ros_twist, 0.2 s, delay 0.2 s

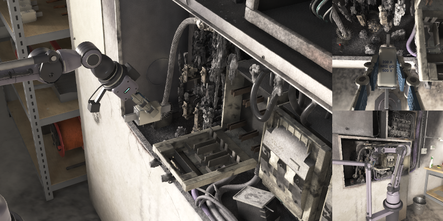R 444 11 246, 62 1 -79, 0 -100 -2, 29. Camera 9 -902 935, 39 72 -57, 88 -47 1

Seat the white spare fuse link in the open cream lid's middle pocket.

twist: {linear: {x: 0.086, y: -0.251, z: 0.022}, angular: {x: -0.01, y: 0.00, z: -0.01}}
gripper: {position: 0.016}
